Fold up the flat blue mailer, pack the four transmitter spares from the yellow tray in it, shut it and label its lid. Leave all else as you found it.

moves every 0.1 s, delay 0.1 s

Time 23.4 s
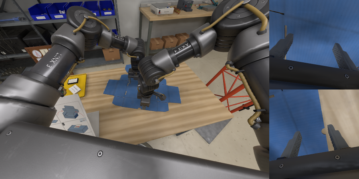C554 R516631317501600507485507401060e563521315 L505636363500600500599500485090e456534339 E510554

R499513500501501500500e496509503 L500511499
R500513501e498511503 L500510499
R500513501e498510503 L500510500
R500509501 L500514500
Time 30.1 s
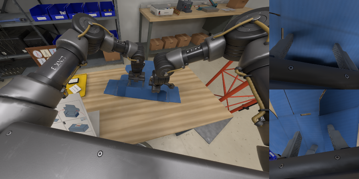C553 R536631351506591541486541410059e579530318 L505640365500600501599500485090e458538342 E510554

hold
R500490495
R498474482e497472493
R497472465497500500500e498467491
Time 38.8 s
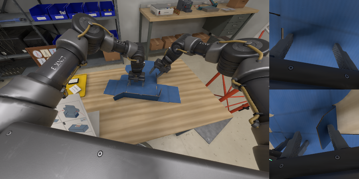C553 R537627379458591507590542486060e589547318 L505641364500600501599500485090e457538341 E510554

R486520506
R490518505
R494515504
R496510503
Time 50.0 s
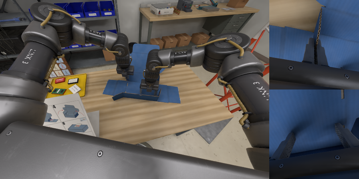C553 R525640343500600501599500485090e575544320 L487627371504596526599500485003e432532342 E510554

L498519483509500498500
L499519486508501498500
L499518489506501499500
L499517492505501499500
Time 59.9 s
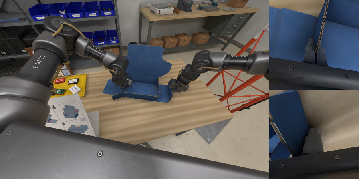C553 R565638341480598503597520484000e619542303 L485638361507588547599500485002e433540343 E510554

R489479504502500511500
R486479504503500514500
R482481506504500514500
R478485512512502509500
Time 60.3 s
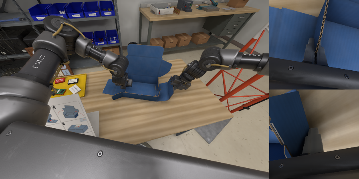C553 R562630342466594505593534485000e625541299 L485638361507588547599500485002e433540343 E510554

R474488519520503502500
R472490523524505498500e495499504 L502506499497502500500
R474489523523505497510 L502506498
R483486516517503503507
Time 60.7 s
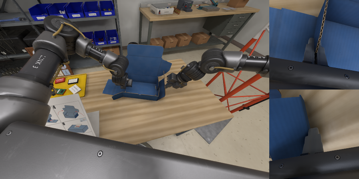C553 R553625348465589529591539490000e627542297 L485638361507588547599500486002e433540342 E510554

R490484508510500510516
R497484503504498516500
R497486502502497518525
R494490503501497516500
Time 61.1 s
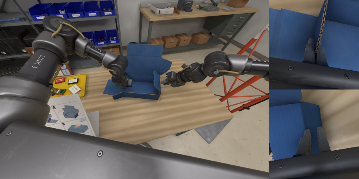C554 R549619351454580540585552495023e630544294 L485638361508588547599499485002e432540342 E510554

R491495504501497512515
R488501504500498507500
R485506504
R484510503500502494500
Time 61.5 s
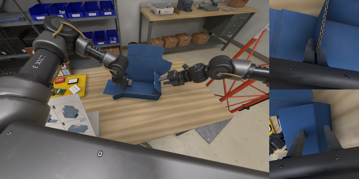C554 R546617352442572538578563498044e635549290 L485638361507588547599500485002e433540342 E510554

R485512503501505484500e466482530
R487514502501506475500
R490515501501507470497
R495515501501507470500
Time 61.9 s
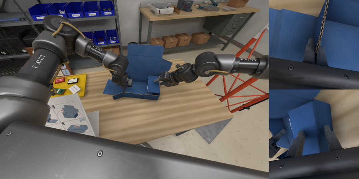C553 R540621353461582542589545494044e624544299 L485637361507588547599500485002e433540342 E510554

R498515501502506472497
R499518501502505477500
R499521500503505480495
R501522500503504484500
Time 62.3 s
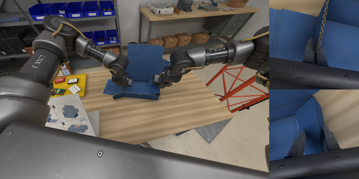C553 R540626353495588546598513487036e599535312 L485637361507588547599500485002e433540343 E510554

R501522500502503487464
R504521499500502492500
R506520499
R506520499
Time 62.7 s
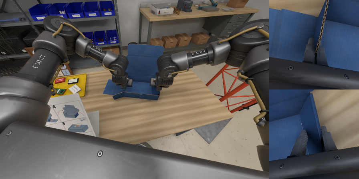C553 R541629353508586550599500485031e586535317 L485638362507588547599500485002e433540343 E510554

hold
hold
hold
R502515500498501501500
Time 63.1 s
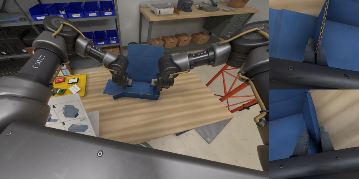C553 R542630353508586550599500485024e587536317 L485638362507588547599500485002e433540343 E510554

R502514500499500503500
R501513500499500504500
R501512500499500504500
hold
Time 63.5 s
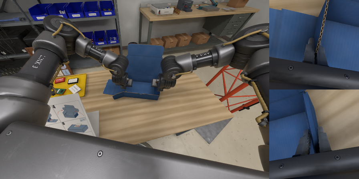C553 R542631353504586551599504485017e590537316 L485637362507588547599500485002e433540343 E510554

hold
hold
hold
hold
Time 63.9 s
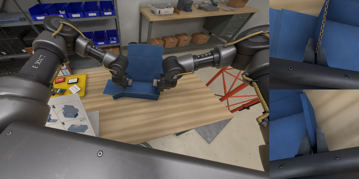C553 R543631353504586551599505485011e592538316 L485637362507588547599500485002e433540343 E510554

R497509500
hold
hold
hold
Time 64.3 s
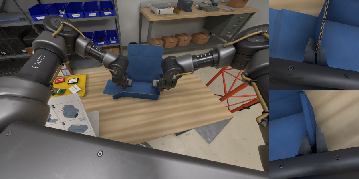C553 R543631353504586551599503485010e591538316 L485637362507588547599500485002e433540343 E510554

hold
hold
hold
hold
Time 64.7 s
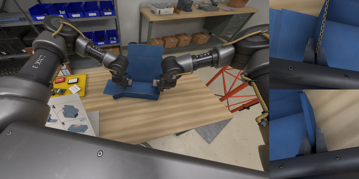C553 R543631353505586551599503485009e591538316 L485637362507588547599500485002e433540343 E510554

hold
hold
R498510501498499501508 L500505499497501500508
R499512502498499498500
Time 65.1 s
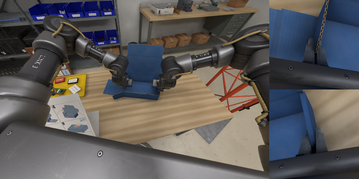C553 R543631353505586551599502485009e590538316 L485638362507588547599500485002e433540343 E510554

R500515502
R500517502498500499508
R500519501e498511502
R500521501e498513502
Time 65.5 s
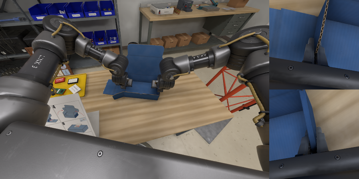C553 R543634353507587549599500487011e589539317 L485638361507588546599500485003e433540343 E510554

R500523502e496516503
R501525502e496518503 L501504500498501500513
R501523503 L501500500
R501521504506500499500 L500492498498500500516
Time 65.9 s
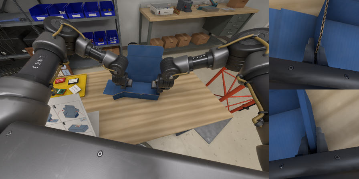C553 R543636353506589544599500486010e590540317 L485638362507589546599500484007e432541343 E510554

R501501503501500500500 L500502505500500500500
hold
hold
hold
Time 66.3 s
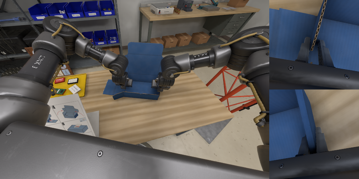C554 R543635352505591542599500486010e590539315 L485638361507589545599500484019e432540342 E510554

R500503501503501499508
R500505502503500499500 L500498500500500500497
R500509503505500499500 L500495500
R500512504508499498500 L498484494499499500500
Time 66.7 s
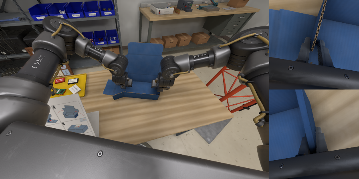C554 R543636352505590543599500487010e590539316 L485638361508589546599500484016e432540342 E510554

R500514504510500498500 L494467479495497501504
R501516504510500498500 L492452466490496502497e499452490
R501517503 L494448458484497503500
L502456452479499503497
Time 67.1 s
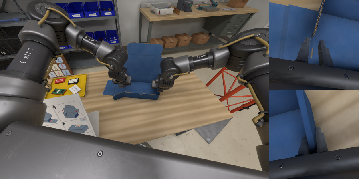C553 R543636353505589546599501488010e590540317 L483625353505592539599500487020e431531341 E510554

L515476444476500503497
L526501445477500503497
L531529460479500503497e534522508
L527540481484500502497
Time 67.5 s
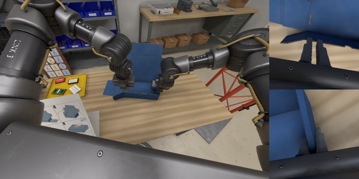C553 R543636353505589546599500488010e590540317 L489617333501599512599500488010e434520338 E510554

L515530500490500501497
L506513509
L502502511499500500497
L501501510500500500497
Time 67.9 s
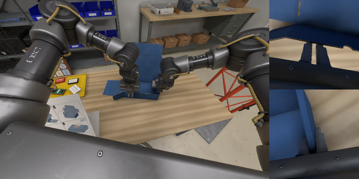C553 R543636353505589546599500488010e590540317 L495627331500600500599500488010e442529341 E510554

hold
L501501505500500500497
L500501503500500500497
hold
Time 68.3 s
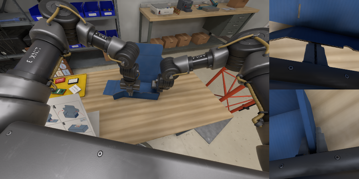C553 R543636353506589546599500487010e590540317 L495627333500600500599500488000e442529341 E510554

hold
hold
hold
L486502494500499500500
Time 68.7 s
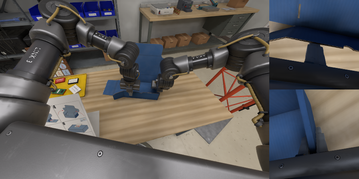C553 R543636353506589546599500487010e589540317 L495627333500600500599500488000e441529341 E510554

L470504485
L456506482500499500500
L454508486
L454510491e459504497
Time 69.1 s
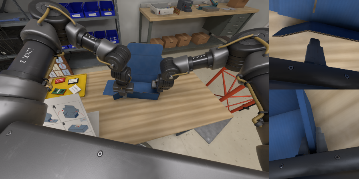C553 R543636353506589546599500488010e590540317 L483628327500600501599500489000e434530341 E510554

L457510496
L474508510
L492505524
L502502531
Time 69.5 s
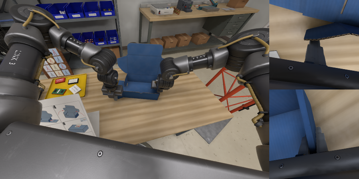C553 R543636353505589546599500488010e590541317 L470631327500600501599500489000e419532340 E510554

L501501530
L503501532
L509501535
L520501534
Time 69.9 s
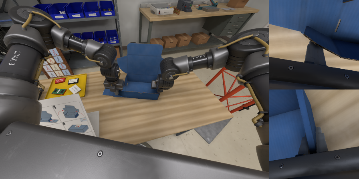C553 R543636353505589546599500488010e590541317 L471631339500600500599500489000e417533340 E510554

L528501528e528500505
L535501517e533499505
L536501508e534500504
L534501497e533499502
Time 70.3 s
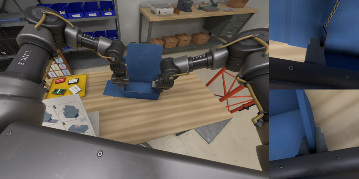C553 R543636353506589546599500488010e590541317 L481632347500600500599500489000e426533341 E510554

L529501491e528500501
L523501486
L513501486
L485500502502500500500
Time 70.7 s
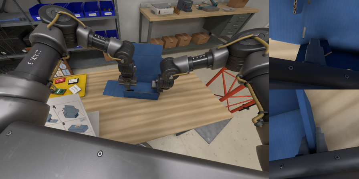C553 R543636353505589546599500488010e589540317 L491631343500600501599500489000e437533342 E510554

R502515503 L456499520504500499500
R502513503 L434500527506500499500
R502510503 L426501524506500499500
L426503520500500500500e434500484
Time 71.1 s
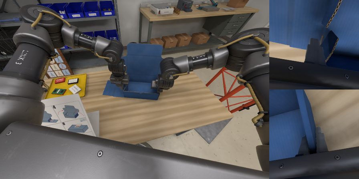C553 R543636353505589546599500488010e590540316 L475631349501600506599500489000e425532341 E510554

R502510503 L428505520494500501500e441501482
L429511522493500501500e450505482
L434516522495500501500
L457514516
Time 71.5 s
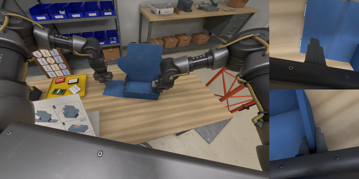C553 R543636353505588547599500488010e589540317 L447633356501600502599500489000e401533334 E510554

L481507508
hold
hold
hold
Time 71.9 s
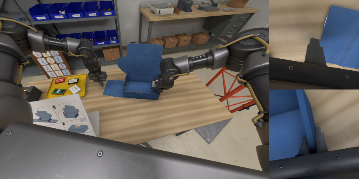C553 R543636353506588547599500488010e589540317 L439636359500600500599500489000e394536331 E510554

hold
L501501501
L502500500
hold
L501500501
hold
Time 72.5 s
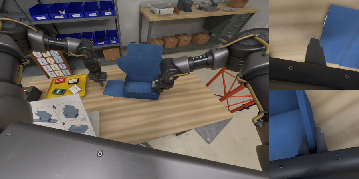C553 R543636353506588547599500488010e589540317 L439635359500600501599500489000e394535332 E510554

hold
L500509501
L500517501499499500500
L500519501
L501515502
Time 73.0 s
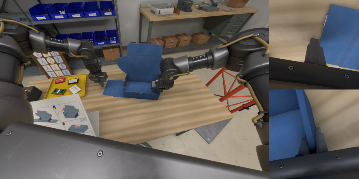C553 R543636353506588547599500488010e589540317 L439638359500600500599500489000e395537332 E510554

L506508501
L511504499
L511503499
L508503500
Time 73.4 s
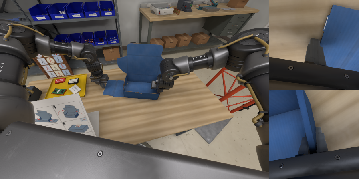C553 R543636353506588547599500488010e590540317 L441641359500600500600500490000e396539334 E510554

L505499501
L505495501
R502511503 L506489501
L508485501
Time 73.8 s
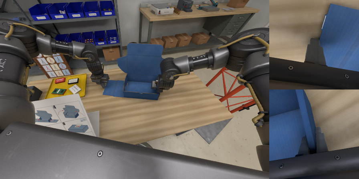C553 R543636353506588547599500488010e590540316 L441640359499600500599501490000e397539333 E510554

L509483500
L511481500
L514480500e504485499
L517480500e507484500
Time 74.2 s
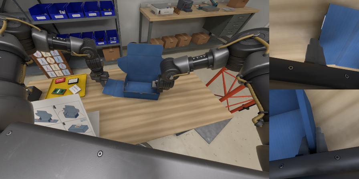C553 R543636353506588547599500488010e590540316 L443634358499600500599501490000e397535333 E510554

L520482499
L518486499
L504493501500500497500
L486502503500500495500
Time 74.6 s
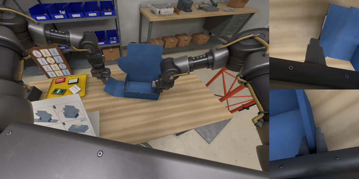C553 R543636353506588547599500488010e590540317 L447627358499600500599501490000e400530333 E510554

R502510503 L475513504499499494500
L475523503499500494500
L485531502
L496532502
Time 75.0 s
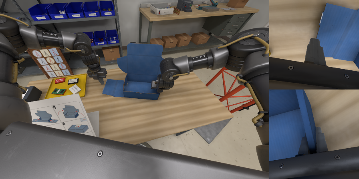C553 R543636353506588547599500488010e590540317 L441630359506600499599494490000e392533330 E510554

L507523501
L512511500
L511498500
L506491500
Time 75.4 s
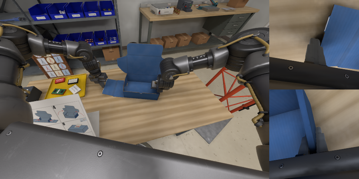C553 R543636353506588547599500488010e589540316 L441639359507600499599493490000e392539331 E510554

L506485500e502487499
L508481500
L511479500
L513479500
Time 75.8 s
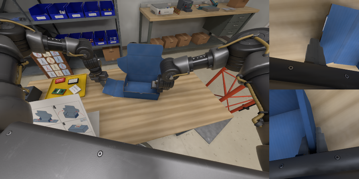C553 R543636353506588547599500488010e590540316 L443634358506600499599493490000e393536331 E510554

L517480500
L520481500
L523484500
L524487499
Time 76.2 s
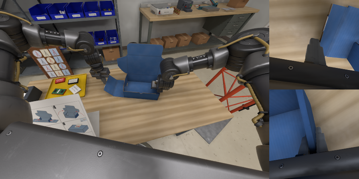C553 R543636353506588547599500488010e590540317 L448626358507600499599493490000e396531331 E510554

L526490499
L525493499
L524497499
L521502500500499498500
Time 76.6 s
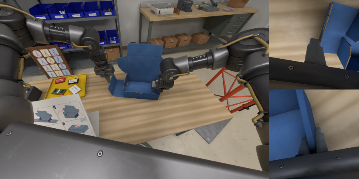C553 R543636353506588547599500488010e589540317 L457622357506600499599494490000e402528334 E510554

L511516501499499493500
L501530502499500488500e476525496
L493540502499500489500
L493540501
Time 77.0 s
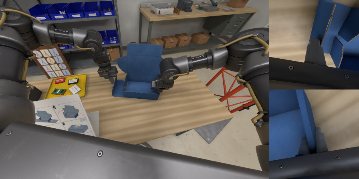C553 R542636353506588547599500487010e589540317 L462626357514599499599486490000e401533334 E510554

L496532501
L498523501
L500513501
L501507501
